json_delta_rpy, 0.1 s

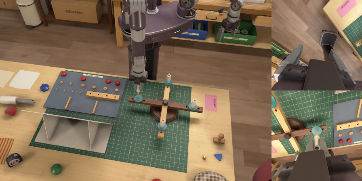R 345 -280 201, -1 0 -100, -58 -82 0, 21. L 285 345 313, 0 0 -100, 0 -100 0, 94. Base. Camera 1168 -665 1311, -57 25 -78, 42 91 -1

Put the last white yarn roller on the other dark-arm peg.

{"right": {"position": {"x": -0.1, "y": -0.2, "z": -4.5}, "grip": 0.00}}
